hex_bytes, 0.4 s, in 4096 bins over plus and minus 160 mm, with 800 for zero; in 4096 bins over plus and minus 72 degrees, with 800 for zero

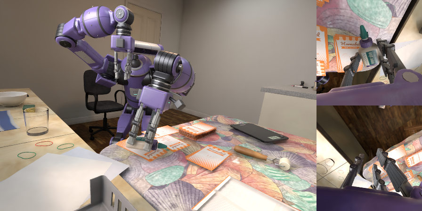R -161 61 825, 0 100 0, 100 0 -4, 34. L -26 237 523, -22 97 -13, -27 -19 -94, 55. Camera 307, 2 23 97, 100 -8 0

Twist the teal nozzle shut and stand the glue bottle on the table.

800801800800800800BBB7B06D773A6A28CE9FB9A0
